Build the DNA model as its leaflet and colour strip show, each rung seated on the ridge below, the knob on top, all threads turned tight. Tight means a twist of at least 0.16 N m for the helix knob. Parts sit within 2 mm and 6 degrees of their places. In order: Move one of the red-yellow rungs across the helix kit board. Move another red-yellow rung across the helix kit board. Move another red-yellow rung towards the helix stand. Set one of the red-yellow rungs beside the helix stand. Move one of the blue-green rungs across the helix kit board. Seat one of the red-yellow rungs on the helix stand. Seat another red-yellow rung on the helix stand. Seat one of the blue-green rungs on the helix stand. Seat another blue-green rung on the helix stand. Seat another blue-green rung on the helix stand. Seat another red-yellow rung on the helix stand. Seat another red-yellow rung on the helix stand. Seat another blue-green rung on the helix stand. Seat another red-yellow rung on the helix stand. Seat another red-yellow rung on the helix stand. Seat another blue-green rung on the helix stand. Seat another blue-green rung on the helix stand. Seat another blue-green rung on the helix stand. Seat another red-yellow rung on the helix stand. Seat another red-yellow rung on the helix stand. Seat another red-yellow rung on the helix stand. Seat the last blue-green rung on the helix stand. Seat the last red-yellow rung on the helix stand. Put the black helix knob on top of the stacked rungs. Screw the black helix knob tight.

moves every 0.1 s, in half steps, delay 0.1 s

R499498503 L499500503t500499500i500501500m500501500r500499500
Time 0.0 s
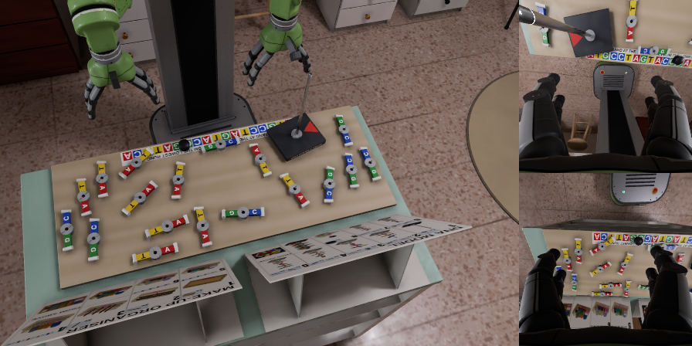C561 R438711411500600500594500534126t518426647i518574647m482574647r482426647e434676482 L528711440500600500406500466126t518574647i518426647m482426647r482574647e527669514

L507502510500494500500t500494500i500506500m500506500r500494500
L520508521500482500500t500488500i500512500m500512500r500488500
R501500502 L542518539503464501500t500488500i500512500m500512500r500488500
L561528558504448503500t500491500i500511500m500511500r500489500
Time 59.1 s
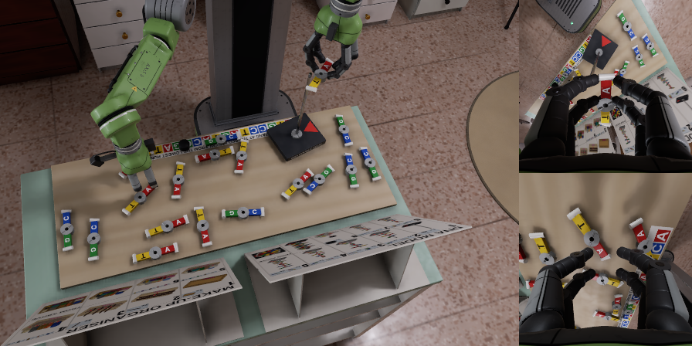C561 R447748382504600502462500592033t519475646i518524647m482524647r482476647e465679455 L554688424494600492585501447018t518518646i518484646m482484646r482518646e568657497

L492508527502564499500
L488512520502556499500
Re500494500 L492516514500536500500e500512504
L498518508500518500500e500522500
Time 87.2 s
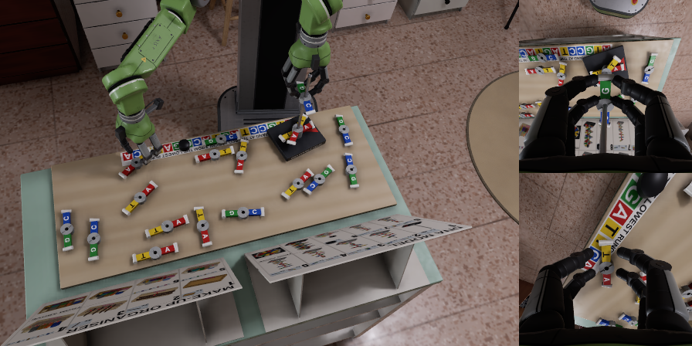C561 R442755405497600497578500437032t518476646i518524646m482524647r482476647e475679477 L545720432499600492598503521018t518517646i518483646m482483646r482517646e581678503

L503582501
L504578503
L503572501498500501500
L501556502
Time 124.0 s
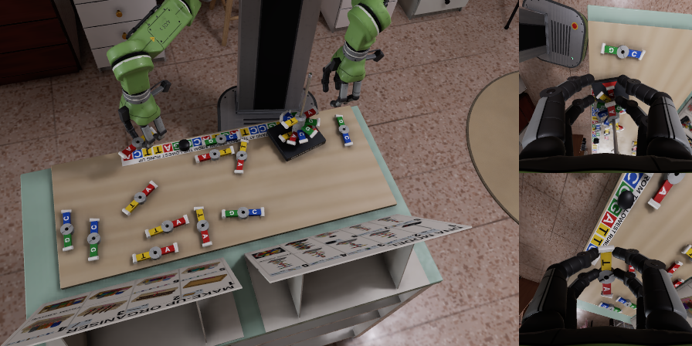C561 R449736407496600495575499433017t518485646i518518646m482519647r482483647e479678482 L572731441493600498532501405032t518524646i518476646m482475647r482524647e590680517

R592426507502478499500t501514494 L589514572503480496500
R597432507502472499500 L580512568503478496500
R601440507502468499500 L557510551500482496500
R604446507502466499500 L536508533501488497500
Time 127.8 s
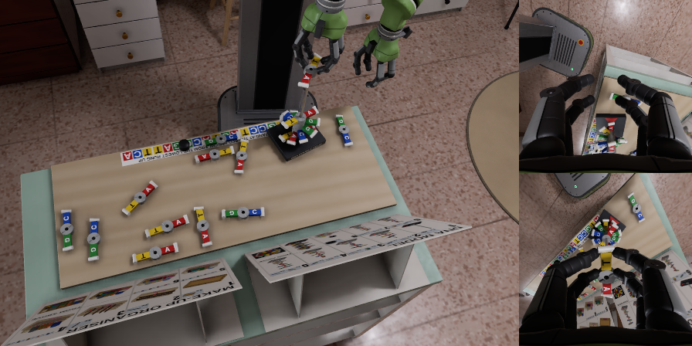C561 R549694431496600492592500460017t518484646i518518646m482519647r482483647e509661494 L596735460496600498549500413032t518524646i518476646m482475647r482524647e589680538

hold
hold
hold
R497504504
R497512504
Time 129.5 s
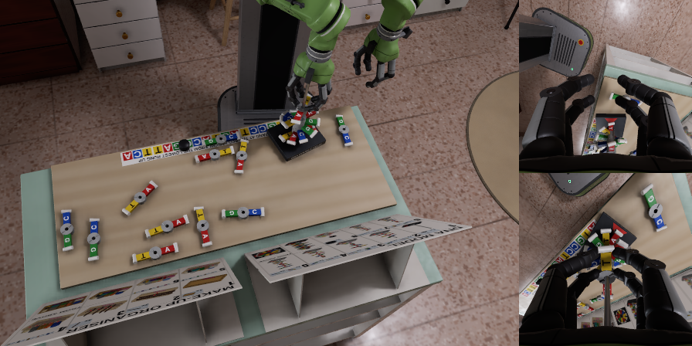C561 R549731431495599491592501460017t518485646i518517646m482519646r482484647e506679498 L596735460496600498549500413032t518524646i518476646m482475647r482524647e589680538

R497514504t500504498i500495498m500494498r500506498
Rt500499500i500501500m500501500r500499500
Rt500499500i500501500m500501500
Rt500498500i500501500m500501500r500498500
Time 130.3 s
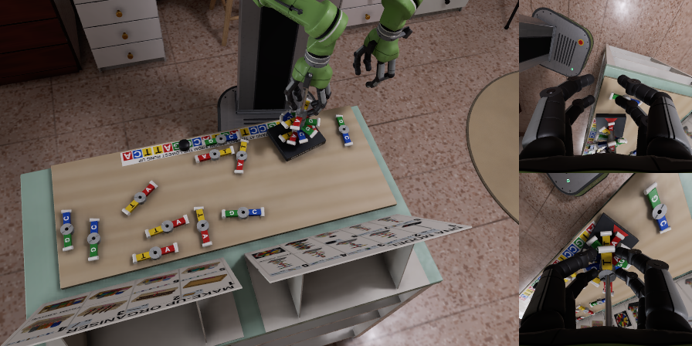C561 R548734432495599490591500460027t518479647i518522646m482524647r482479647e505681499 L596735460496600498549500413032t518524646i518476646m482475647r482524647e589680538

Rt501498500m500500499
Rm500498500
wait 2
R503486510
R503474519
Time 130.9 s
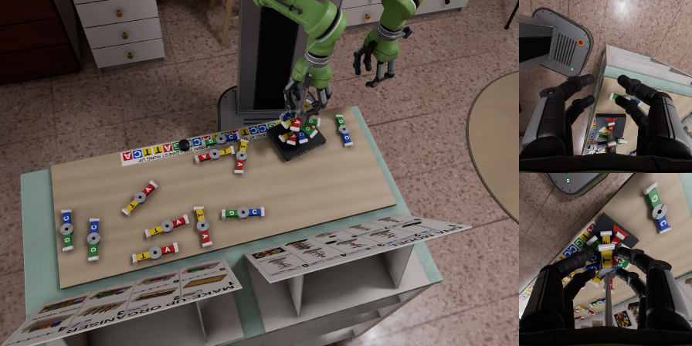C561 R548733432495599490591500459033t519476647i518525646m482524647r482476647e505681499 L596735460496600498549500413032t518524646i518476646m482475647r482524647e589680538

R486470537502496499500
R462474555505492497500
R435476560507494496500
R417476556506498499500
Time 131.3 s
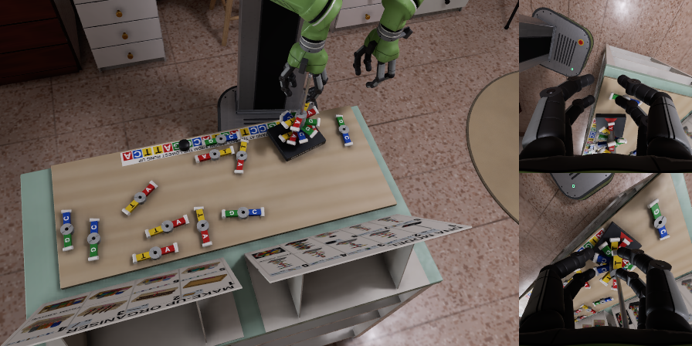C561 R544728440497600492593500463033t519476647i518525646m482524647r482476647e502680504 L596735460496600498549500413032t518524646i518476646m482475647r482524647e589680538

R410474551504502500500
R410474549504504500500
R419476544504504500500
R431480537503504501500
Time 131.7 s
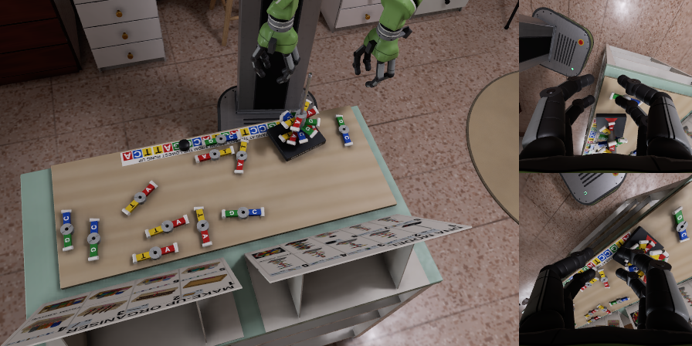C561 R526722450499600495592499461033t519476647i518525646m482524647r482476647e492678518 L595735460496600498549500413032t518524646i518476646m482475647r482524647e589680538

R450486525
R470494516
R486496508501502502500
hold
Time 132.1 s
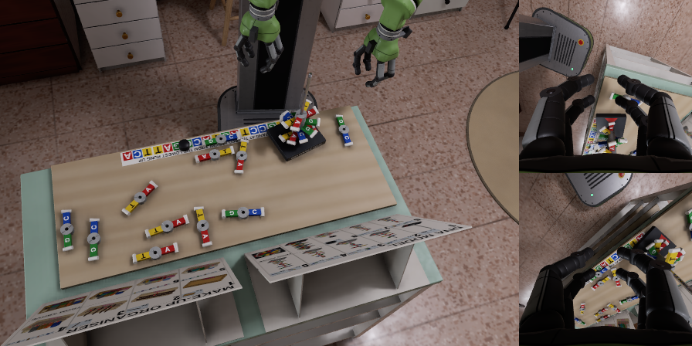C561 R517720455499600495592499460033t519476647i518525646m482524647r482476647e488675526 L595735460496600498549500413032t518524646i518476646m482475647r482524647e589680538

R497500499
hold
hold
hold
B500499502
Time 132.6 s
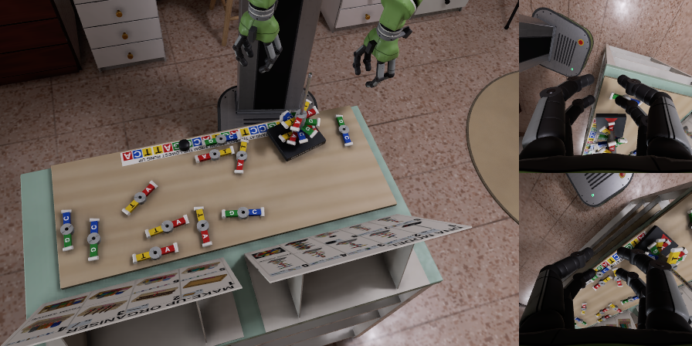C561 R516720455498600496591500460033t519476647i518525646m482524647r482476647e488675527 L595735460496600498549500413032t518524646i518476646m482475647r482524647e589680538

B499493507
B498485514
B498476522
R490500503502500499500 B498469529
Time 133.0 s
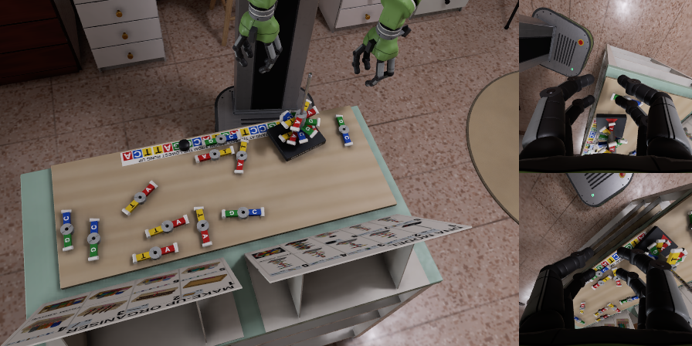C561 R516720454498600495593500462033t519476647i518525646m482524647r482476647e485675526 L595735462496600497552500414032t518524646i518476646m482475647r482524647e586680539

B498461535
B497455541
B497449548
B497444553
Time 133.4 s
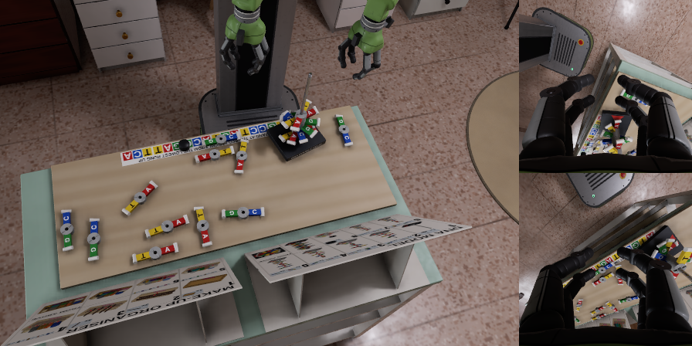C561 R507720452499600496596500472033t519476647i518525646m482524647r482476647e472675520 L585735468496600497561500420032t518524646i518476646m482475647r482524647e571680543

B497440556
B497437559
B497435561
B497433562
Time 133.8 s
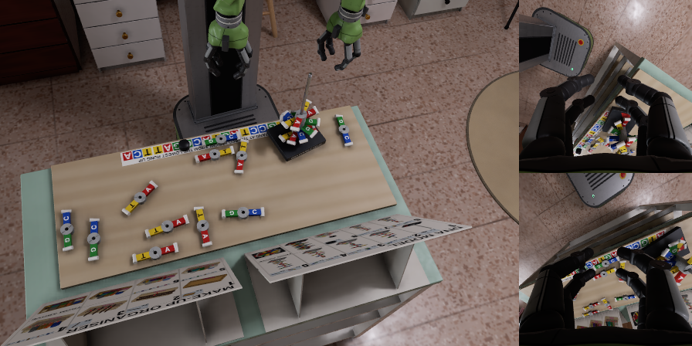C561 R497719447499600496599500489033t519476647i518525646m482524647r482476647e451675508 L571735475497600496573500432032t518524646i518476646m482475647r482524647e545680547

B497432563
B498433562
B498435560
B497438558
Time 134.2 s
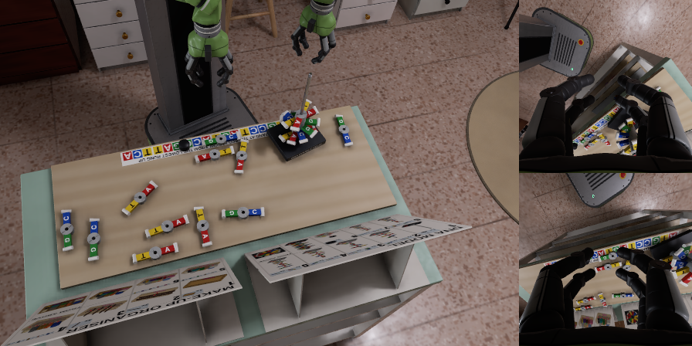C561 R487720439500600496600500505033t519476647i518525646m482524647r482476647e430675490 L556734479498600496583500444032t518524646i518476646m482475647r482524647e516680546

B497442555
B497447550
B497452544
B497459539
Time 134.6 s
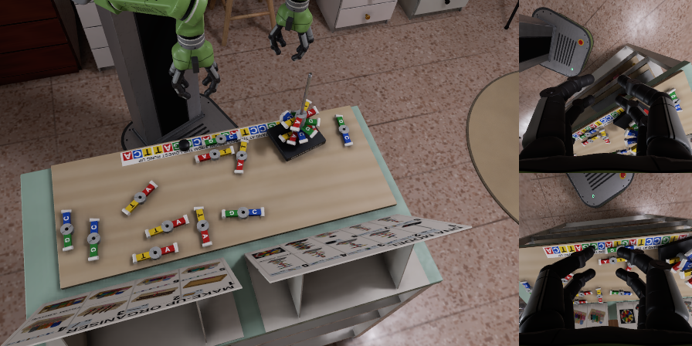C561 R478720429501600496597500522033t519476647i518525646m482524647r482476647e415675472 L539734481499600496592500460032t518524646i518476646m482475647r482524647e490680540

B498466532
B498473525
B498480518
B499489511
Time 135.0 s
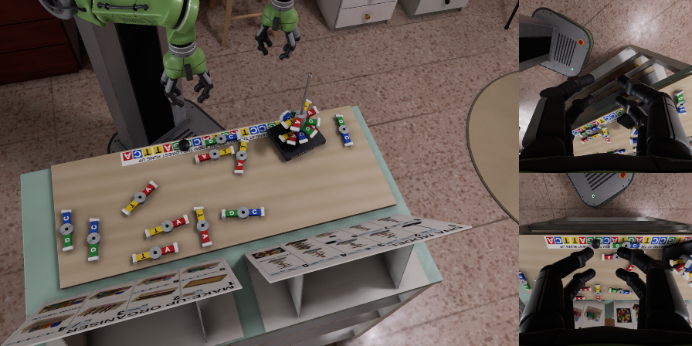C561 R474720424501600496595500531033t519476647i518525646m482524647r482476647e407675460 L530734481499600496595500468032t518524646i518476646m482475647r482524647e475680535

hold
hold
hold
hold
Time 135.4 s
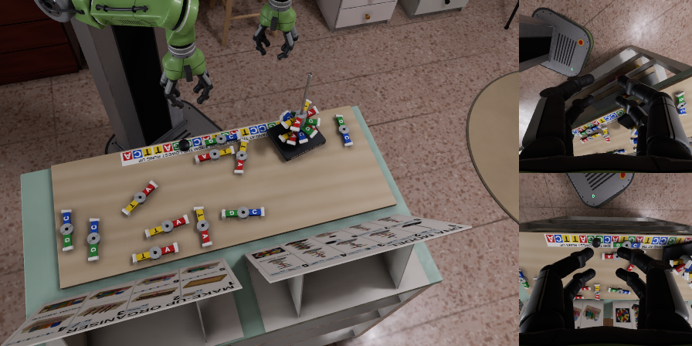C561 R475720424501600496595500532033t519476647i518525646m482524647r482476647e406675457 L530735481499600496595500469032t518524646i518476646m482475647r482524647e472680534

hold
hold
hold
hold
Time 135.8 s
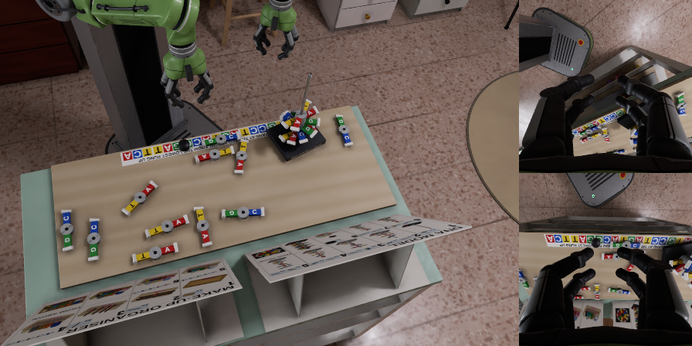C561 R475720424501600496595500532033t519476647i518525646m482524647r482476647e406675457 L530735481499600496595500469032t518524646i518476646m482475647r482524647e473680534

hold
R499506485500512500500 L491506484500508500500
R495516462500526500500 L480512463500518500500
R491528432500546500500 L466520437500530500500
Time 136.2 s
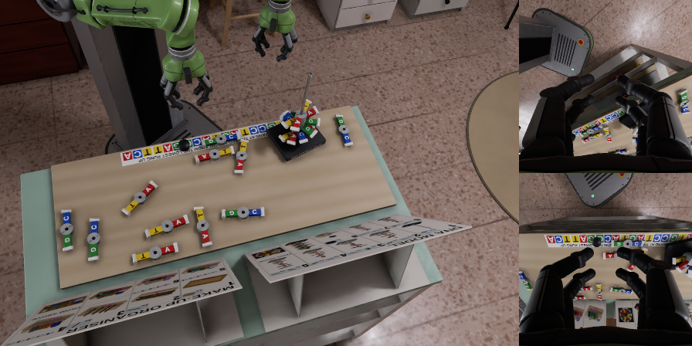C561 R474721421501600496596500527033t519476647i518525646m482524647r482476647e406675457 L528735479499600496594500465032t518524646i518476646m482475647r482524647e473680534

R485536410500562500500 L457528416500540500500
R485540397498570501500 L450532404500546500500
R486542394498570501500 L448534401498548501500
R485542392497568499500 L447534399498548501500
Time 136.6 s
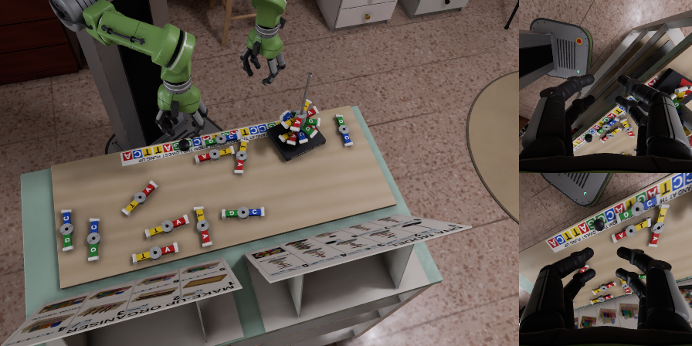C561 R472728403499600497598501483033t519476647i518525646m482524647r482476647e414680454 L519742461498600497580500440032t518524646i518476646m482475647r482524647e480683530

R484542395497566499500 L446532400498548501500
R484542395497562499500 L447532402498548501500
R482542396497560499500 L447532402496548502500
R482542396497556499500 L449530407496546502500
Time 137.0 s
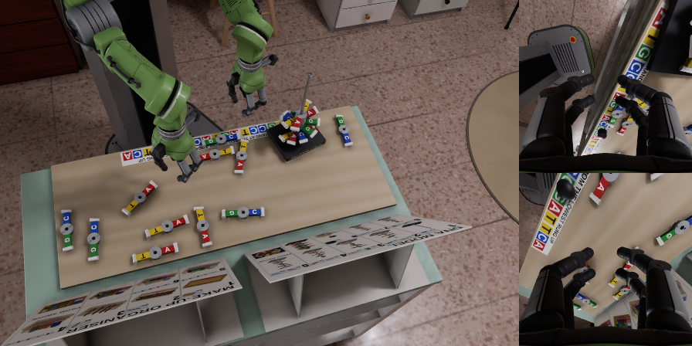C561 R469738380498600498580501440033t519476647i518525646m482524647r482476647e423684444 L509749440497600499554501416032t518524646i518476646m482475647r482524647e487685516

R484542395498554501500 L454526416496540502500
R484542395496550502500 L467518438498530501500
R485540397496546500500 L480510463498518501500
R486538403497540499500 L491504484498510501500
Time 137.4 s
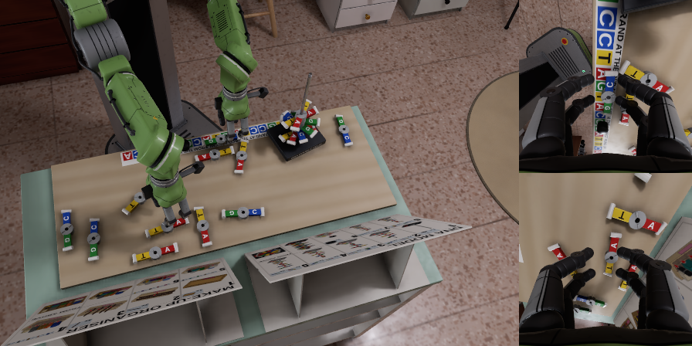C561 R466747358496600499552501415033t519476647i518525646m482524647r482476647e430685428 L501754424496600500531501405032t518524646i518476646m482475647r482524647e488684501

R487532414497534499500 L495502496
R492522439496524500500
R494514464496514500500
R499506485497506499500
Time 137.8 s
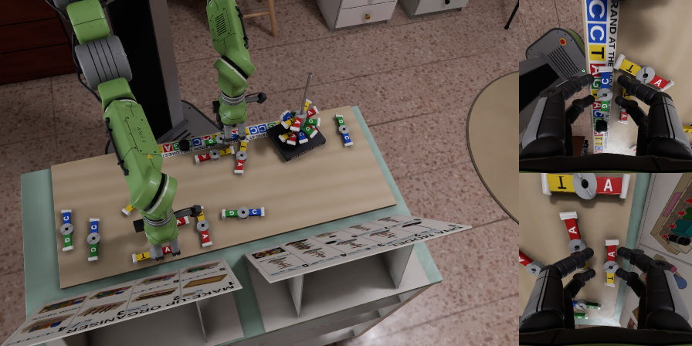C561 R464754341495600500532501405033t519476647i518525646m482524647r482476647e435681412 L500755422496600500528501404032t518524646i518476646m482475647r482524647e488684498

R500500496
hold
hold
hold
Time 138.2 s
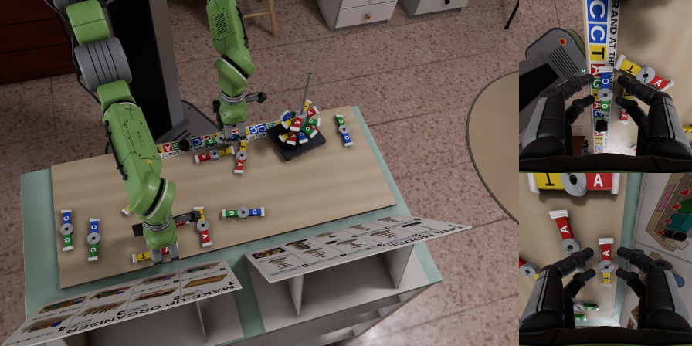C561 R463755340496600499531501405033t519476647i518525646m482524647r482476647e435680410 L500755423496600499528501404032t518524646i518476646m482475647r482524647e488684499

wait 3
L502498504
hold
R502498504
hold
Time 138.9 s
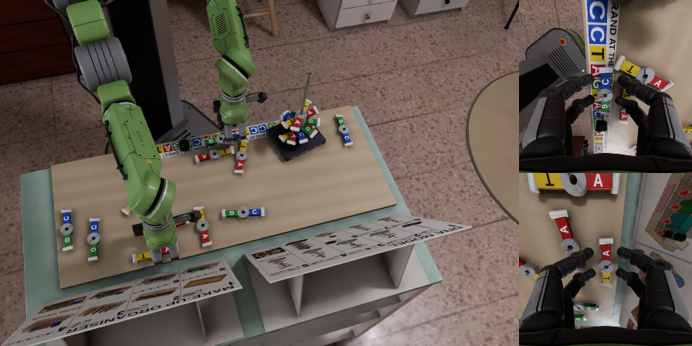C561 R464755340496600499531500405033t519476647i518525646m482524647r482476647e435680410 L500755423496600499528501404032t518524646i518476646m482475647r482524647e489684499

hold
L497508504
L497516504
L497520504
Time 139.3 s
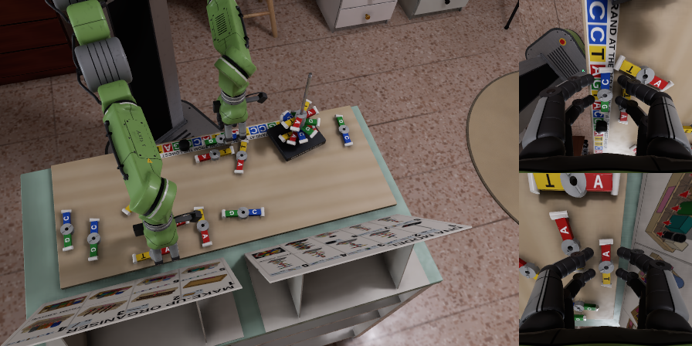C561 R464755340496600499531500405033t519476647i518525646m482524647r482476647e435680410 L500755423496600499528501404032t518524646i518476646m482475647r482524647e489684499

L499520503497500499500
L501520502
L502516504
L502508504
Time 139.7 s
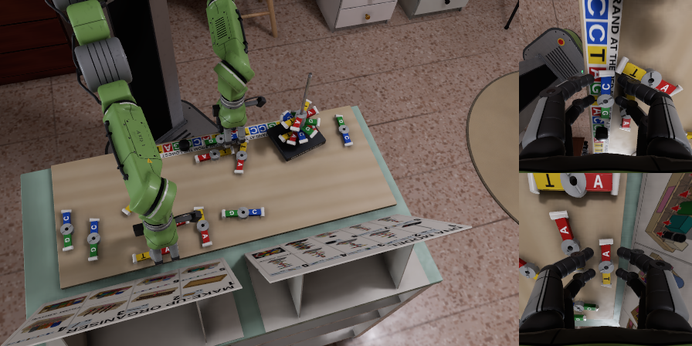C561 R464755340496600499531500405033t519476647i518525646m482524647r482476647e435680410 L500760423496600499528500404032t518524646i518476646m482475647r482524647e488685499

hold
hold
Lt500498500i500502500m500504499r500497500
Lt500496500i500504500m500506499r500495500
Lt500496500r500495500
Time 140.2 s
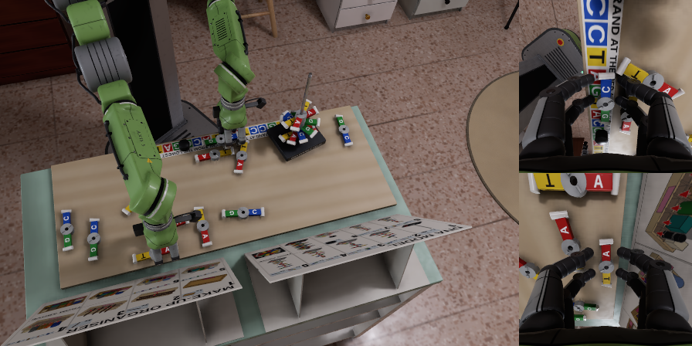C561 R464755340496600499531500405033t519476647i518525646m482524647r482476647e435680410 L500761423496600499528500404032t518524646i518476646m482476647r482524647e488686499

Lt500496500i500504500m500505500r500495500
Lt500496500i500504500m500504500r500495500
Lt500496500i500504500m500499500r500500499
Lt500496500i500504500r500500499
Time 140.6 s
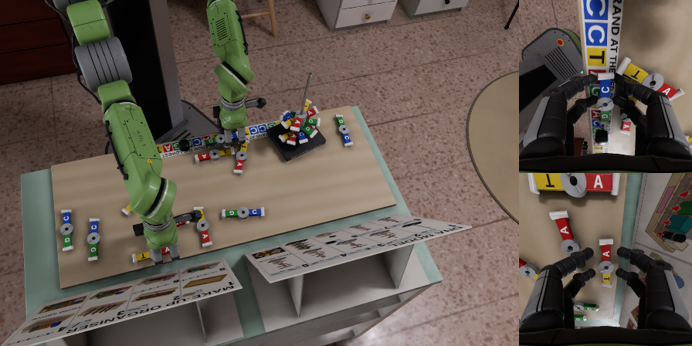C561 R464755340496600499531500405033t519476647i518525646m482524647r482476647e435680410 L500761423496600498528500404024t518520646i518480646m482480647r482519647e488686499

Lt500499500i500501500m500503499r500497499
Lt500495498i500509497m500512497r500488497
Lt500489495i500517493m500519493r500480493
Lt500485494i500522491m500522491r500477491
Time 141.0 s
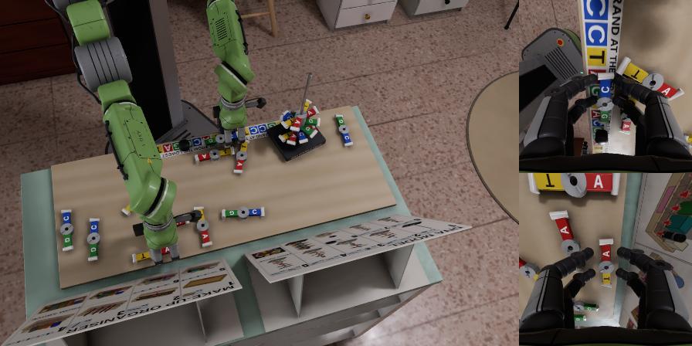C561 R464755340496600499531500405033t519476647i518525646m482524647r482476647e435680410 L500761423496600498528500404020t518518647i518481646m482481646r482518646e488686499

R499496503 Li500520491
Li500520492
hold
hold
L499480503
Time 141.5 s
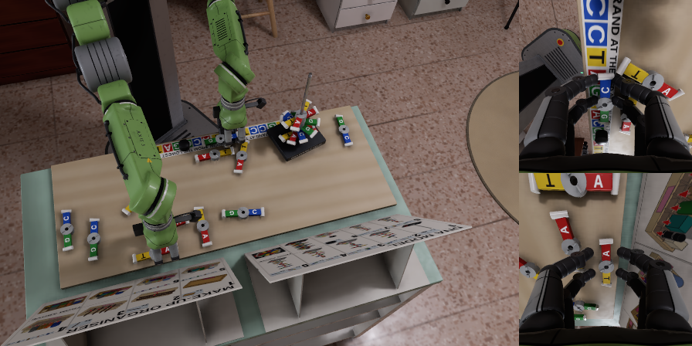C561 R464754340496600499531500405033t519476647i518525646m482524647r482476647e435680410 L500761423496600498528500404017t518516646i518483646m482482646r482517646e488686499

L499456503
L502426504500496500500
L502404508501492502500
L510390510501486502500
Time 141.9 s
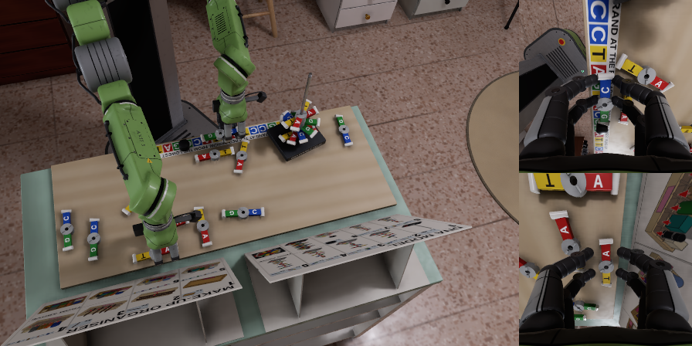C561 R464754340496600499531500405033t519476647i518525646m482524647r482476647e435680410 L500753423496600498529499404017t518516646i518483646m482482646r482517646e488684500

L517386511501478502500
L528388510501470502500
L536392508501464502500
L548396508501456502500
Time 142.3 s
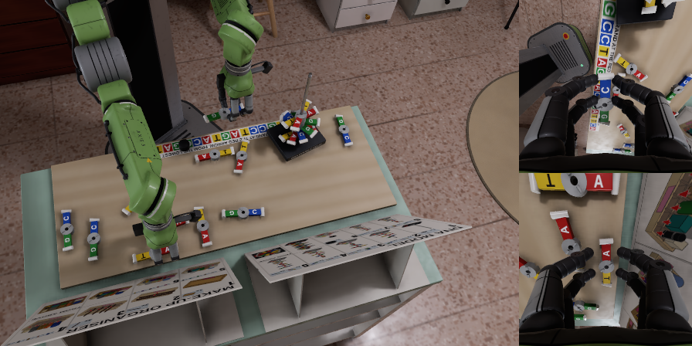C561 R464754340496600499531500405033t519476647i518525646m482524647r482476647e435680410 L503730425495600497543499410017t518516646i518483646m482482646r482517646e489679501

L557398508501448502500
Re502502499 L566404508501442502500e524444478
Re502504499 L574410506501436502500e527434479
Re502504499 L579416507501430502500e529434482
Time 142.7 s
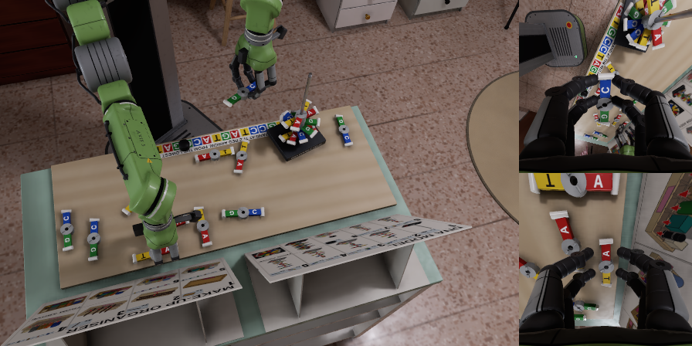C561 R464754340496600499531500405033t519476647i518525646m482524647r482476647e435680410 L513711426495600495568499427017t518516646i518483646m482482646r482517646e493670499

Re500490500 L581424511501428502500e531446481
L581438515500428500500e534464484
L578452519500428500500e534478486
L573470522500430500500e531490490
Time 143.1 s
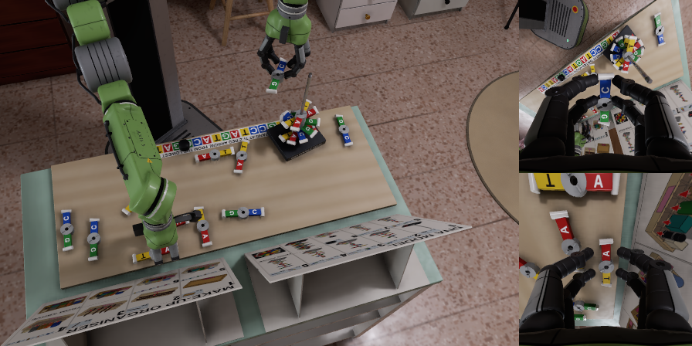C561 R464754340496600499531500405033t519476647i518525646m482524647r482476647e435680410 L531693428497600493597501476017t518516646i518483646m482482646r482517646e499659496

L564486522500438500500e525496496
L541506517500460500500e516506500
R499498503e501492497 L517516511499480498500e504510503
Re503494496 L506514506e499508503
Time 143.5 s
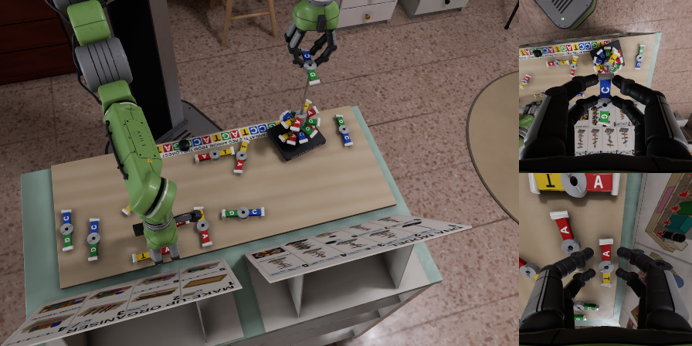C561 R464754340496600499531500405033t519476647i518525646m482524647r482476647e435680410 L544690431500600492598502518017t518516646i518483646m482482646r482517646e504658495

L499506503
L497504504
L499500503
hold
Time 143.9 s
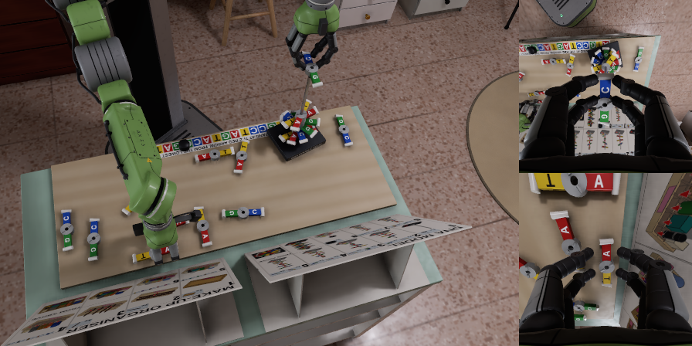C561 R464754340496600499531500405033t519476647i518525646m482524647r482476647e435680410 L545692432501600492598501521017t518516646i518483646m482482646r482517646e504659496

hold
hold
L498500505499500503500
L498502505
L499504503
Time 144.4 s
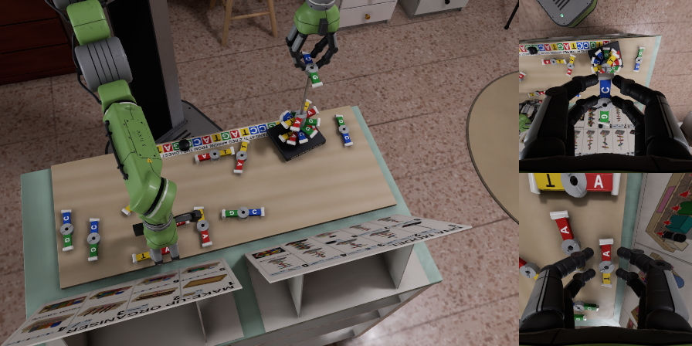C561 R464754340496600499531500405033t519476647i518525646m482524647r482476647e435680410 L545693432500600492598502521017t518516646i518483646m482482646r482517646e504659496

L499508503
L499510503
L499508503
Li499519492r499478490
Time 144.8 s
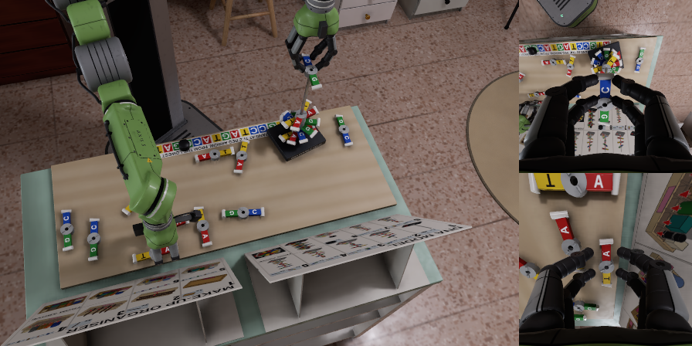C561 R464755340496600499531500405033t519476647i518525646m482524647r482476647e435680410 L545695432500600492598502521017t518516646i518483646m482482646r482517646e504660496

hold
hold
L500504504
Re501500497 L500514504e499500503
L500526504e497506504
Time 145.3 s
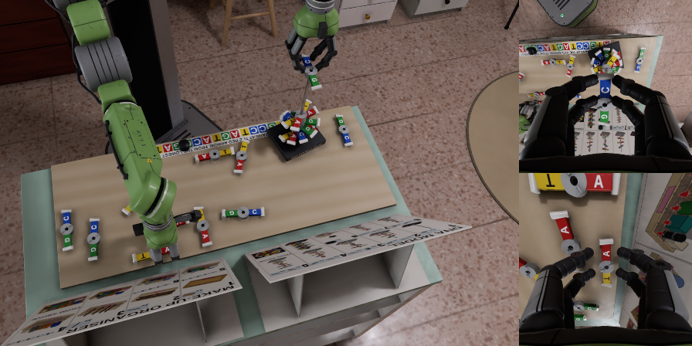C561 R464754340496600499531500405033t519476647i518525646m482524647r482476647e435680410 L545695432500600491598502521017t518516646i518483646m482482646r482517646e504661496

Re500492500 L499538503e497516504
L499558503
R499498503500502500500 L499572503
R501506502 L499582503497498499500
